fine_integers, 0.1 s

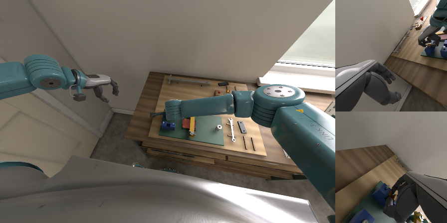R 453 47 51, -2 1 -100, 100 5 -2, 4, tips 17 33 107, 18 59 108, 6 45 63. L 411 320 199, 0 0 -100, -94 34 0, 33, tips 15 -23 124, 23 -70 126, 7 -71 126. Base. Camera 129 12 590, 53 9 -84, 17 -99 0
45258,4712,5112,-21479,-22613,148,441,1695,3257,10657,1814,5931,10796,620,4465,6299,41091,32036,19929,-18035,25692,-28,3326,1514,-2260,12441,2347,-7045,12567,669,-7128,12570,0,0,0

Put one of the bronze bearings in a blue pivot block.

45397,4659,5019,-21496,-22614,152,0,1646,3664,10430,1935,5266,10462,622,4471,6296,41105,32062,19916,-18034,25692,-29,3313,1501,-2226,12441,2343,-7037,12568,665,-7149,12567,-3,-1,0
